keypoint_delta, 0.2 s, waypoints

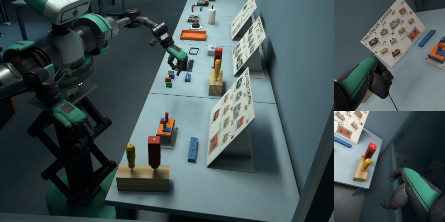R -274 608 762, 0 100 0, 90 0 -43, 65, tips 15 6 124, 23 87 126, 6 87 125, -10 40 66, -21 39 59. L 56 675 1348, 1 100 -1, -89 1 45, 0, tips 21 -45 80, 17 -48 124, 6 -44 74, -10 -40 66, -22 -39 60. Base. Camera 883, 0 55 83, 100 0 0

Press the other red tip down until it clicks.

R500500500496500500505500496t499499500m500501500r500500499l500500500 L501500500499500501499501500t500500501i500500501m500500500r500500500l501500501 B500500501
